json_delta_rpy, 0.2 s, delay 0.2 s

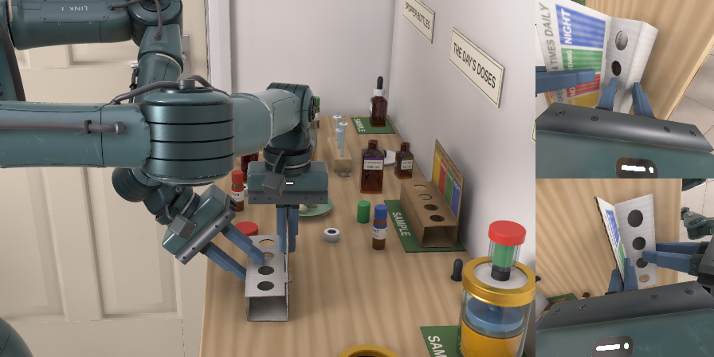R 507 -79 79, 0 0 -100, -97 23 0, 1. L 452 -63 41, 70 -17 -69, -67 16 -73, 28. Base. Camera 283 -936 589, 20 89 -42, 97 -22 0

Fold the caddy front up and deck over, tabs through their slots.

{"right": {"position": {"x": -0.1, "y": 0.4, "z": -0.5}, "rotation": {"roll": 0.2, "pitch": 0.1, "yaw": 0.0}, "grip": 0.00}, "left": {"position": {"x": 0.6, "y": -0.4, "z": 0.0}}}
